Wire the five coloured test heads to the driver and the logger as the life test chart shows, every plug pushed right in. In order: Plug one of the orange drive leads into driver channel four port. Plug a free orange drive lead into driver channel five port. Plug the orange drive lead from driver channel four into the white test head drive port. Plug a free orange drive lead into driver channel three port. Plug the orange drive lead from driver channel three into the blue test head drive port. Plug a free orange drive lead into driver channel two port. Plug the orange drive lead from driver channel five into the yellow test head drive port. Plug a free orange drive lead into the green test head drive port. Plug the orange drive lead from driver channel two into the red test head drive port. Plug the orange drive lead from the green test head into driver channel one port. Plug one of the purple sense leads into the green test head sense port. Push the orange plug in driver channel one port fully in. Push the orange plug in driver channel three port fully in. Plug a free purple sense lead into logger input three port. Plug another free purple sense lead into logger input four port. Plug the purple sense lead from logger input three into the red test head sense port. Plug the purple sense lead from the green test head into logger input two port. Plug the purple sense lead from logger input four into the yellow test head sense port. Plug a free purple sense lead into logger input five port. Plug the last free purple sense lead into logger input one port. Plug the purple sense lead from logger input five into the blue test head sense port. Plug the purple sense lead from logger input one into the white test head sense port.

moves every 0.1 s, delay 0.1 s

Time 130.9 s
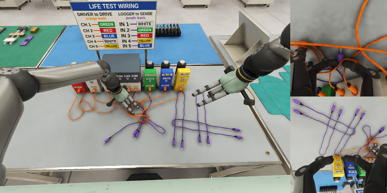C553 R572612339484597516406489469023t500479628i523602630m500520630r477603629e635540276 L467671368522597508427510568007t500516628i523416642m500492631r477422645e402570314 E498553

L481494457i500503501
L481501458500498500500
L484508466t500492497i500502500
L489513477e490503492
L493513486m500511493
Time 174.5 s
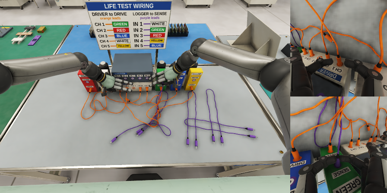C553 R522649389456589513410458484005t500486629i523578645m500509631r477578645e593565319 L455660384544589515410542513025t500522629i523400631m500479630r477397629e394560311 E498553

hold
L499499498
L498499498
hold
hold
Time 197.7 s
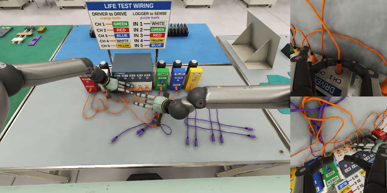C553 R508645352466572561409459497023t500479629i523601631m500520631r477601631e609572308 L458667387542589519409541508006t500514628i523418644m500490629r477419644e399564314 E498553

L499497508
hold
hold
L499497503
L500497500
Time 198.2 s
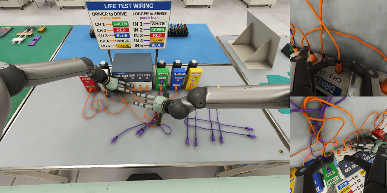C553 R508645352466572561409459497023t500479629i523601631m500520631r477601631e609572308 L458667388543588519410542509006t500514628i523418644m500490629r477419644e399564314 E498553

L500498498t500485490
L500498497
L500498497
hold
hold
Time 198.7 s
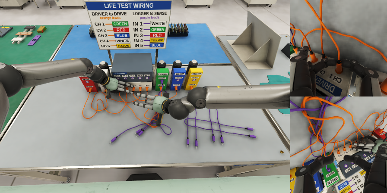C553 R508645352466572560409459497023t500479629i523601631m500520631r477601631e609572307 L458667387543588519410542509006t500514628i523418644m500490629r477419644e398564313 E498553

Lt500492495m500512494
Lt500500499m500501500
Lt500501500m500501500
Lm500500499
Lt500500499m500500499
Lt500500499m500500499
Lt500504500i500499499m500496500r500499499
L500499498t500507500i500490493m500492500r500489493
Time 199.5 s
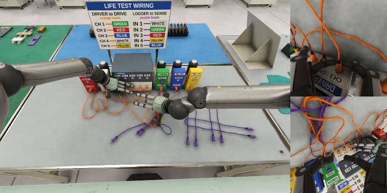C553 R508645352466572561409459497023t500479629i523601631m500520631r477601631e609572307 L458666387543588519410542509010t500516629i523418644m500488630r477419644e398564313 E498553

Lt500507500i500485490m500491501r500484490
Lt500503500m500495501r500484490
Li500489492r500489491
Lt500499500i500493494
L499497497
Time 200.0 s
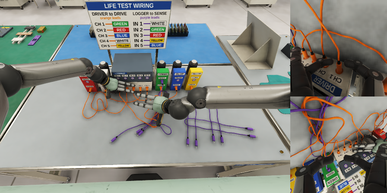C553 R508645352466572561409459497023t500479629i523601631m500520631r477601631e609572307 L458666387543588519410542509024t500522629i523403634m500480630r477402634e398564313 E498553

L497492492i500497497r500498498
L495487483
L494483472
L495482462500496501500e472486484
L497484454499489503500e471488480
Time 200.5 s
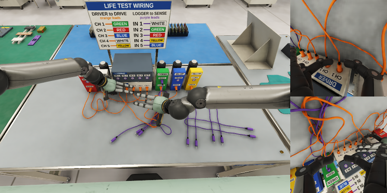C553 R508645352466572561409459497023t500479629i523601631m500520631r477601631e609572307 L456662379543588520410542509024t500521629i523398629m500480631r477405635e390561308 E498553

L496486451499482504500e473491479
L492486453499477505500
L488485456498475506500r500495496
L484485460497474506500
L480484463497474506500
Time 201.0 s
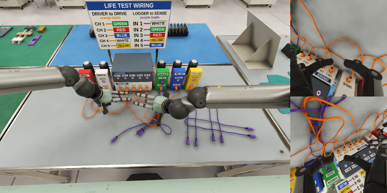C553 R508645352466572561409459497023t500479629i523601631m500520631r477601631e610572308 L452653355526592530409534476024t500521629i523398629m500480631r477404635e376555297 E498553

L477483464497474506500r500496496e496487497
Re498497502 L475481465496473506500r500496497e498484499
L474482466495474505500e501485501
L473482466494473505500e501483500
L472483467493473505500e502477501
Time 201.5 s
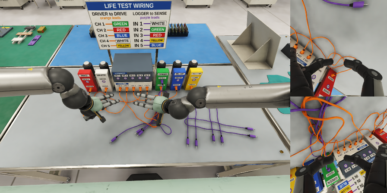C553 R508645352466572561409459497023t500479629i523601631m500520631r477601631e609571308 L438644336502595532430524433024t500521629i523398629m500480631r477399631e372548293 E498553

L471484468493474504500e503471499
L471486467494476503500e498473492
L473491468495481503500
L476499472496489502500
L482506480498495501500
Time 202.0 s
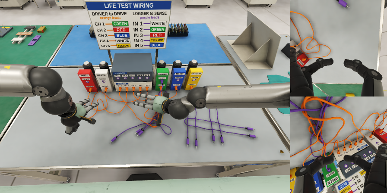C553 R508645352466572561409459497023t500479629i523601631m500520631r477601631e609571308 L423637318485597519465513407024t500521629i523398629m500480631r477397629e370537289 E498553

L491509490
L498507496
hold
L501500499
hold
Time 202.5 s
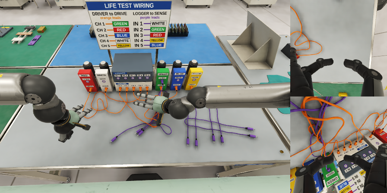C553 R508645352466572561409459497023t500479629i523601631m500520631r477601631e609571308 L418640313483597517469511406024t500521629i523398629m500480631r477397629e367540285 E498553

hold
Rt500503502i500499501m500499502r500499501
Rt500517508i500480514m500497511r500478515
Rt500535510i500447525m500493520r500444526
Rt500549503i500422523m500493521r500422523
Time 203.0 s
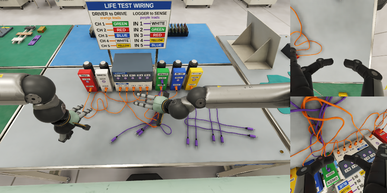C553 R508645352466572561409459497019t500482632i523597634m500519634r477597634e609571308 L418640313483597517469511406024t500521629i523398629m500480631r477397629e367540285 E498553

Rt500548493i500429512m500492513r500430511
Rt500535488m500492504r500454501
Rt500524487m500489500r500480498
Rt500512491i500491498m500490499r500493498
Rt500505494i500489491m500477491r500491492
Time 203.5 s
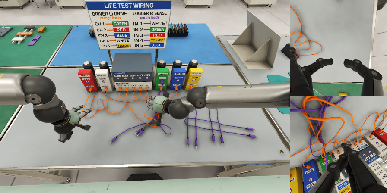C553 R508645352466572561409459497000t500522642i523514657m500532657r477513656e609571308 L418640313483597517469511406024t500521629i523398629m500480631r477397629e366540285 E498553

Rt500491500i500494476m500474475r500494476
Rt500480502i500501459m500477458r500501460
Rt500481502i500508465m500485457r500507465
Rt500482504m500483465r500509479
Rt500492500m500493482r500505493
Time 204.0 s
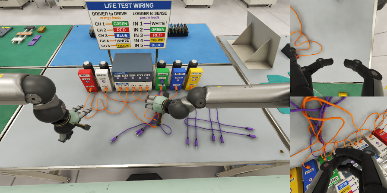C553 R508645352466572561409459497000t500510641i523504618m500522631r477505619e609571308 L418640313483597517469511406024t500521629i523398629m500480631r477397629e366540285 E498553

Rt500493501i500504497m500501497r500504497
Ri500502496m500501497r500502496
R496500501t500496502m500499497
R490501504t500499502m500499497
R480503510t500500501m500499499
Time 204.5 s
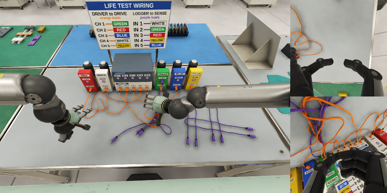C553 R507645353466572561409459497000t500499643i523511609m500513610r477511609e608571309 L418640313483597517469511406024t500521629i523398629m500480631r477397629e366540285 E498553

R469506517m500499499
R464513526e461509521
R468522534t500501501m500499499e462508518
R478527536
R490528532
